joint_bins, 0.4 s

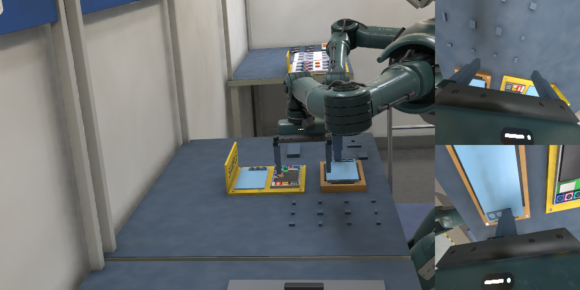R joints 97 6 -108 113 89 -71 -4, 298 38 47, 1 1 -100, 94 34 1, 0. L joints 82 82 -84 137 -92 89 -15, 298 299 98, 0 0 -100, 94 35 0, 110. Torso joints 342. Base. Camera -234 1605 592, 49 -83 -29, -87 -48 -9

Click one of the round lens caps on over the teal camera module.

130 128 131 128 132 125 127 0 128 128 128 128 128 128 128 254 127 128 128 128
